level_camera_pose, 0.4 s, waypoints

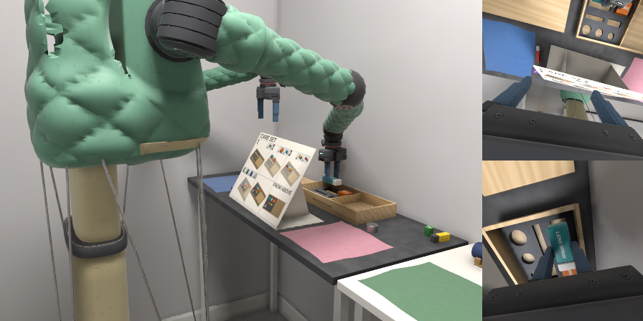R 375 457 1747, 1 100 1, 90 -1 44, 33. L 105 202 1727, 0 100 0, 43 0 -90, 110. Base. Camera 537, 0 21 98, 100 1 0
R594614687501600501590499544033 L526550682500600500543500410110 B500500500

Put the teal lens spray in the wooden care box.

R594616686501600500590499544000
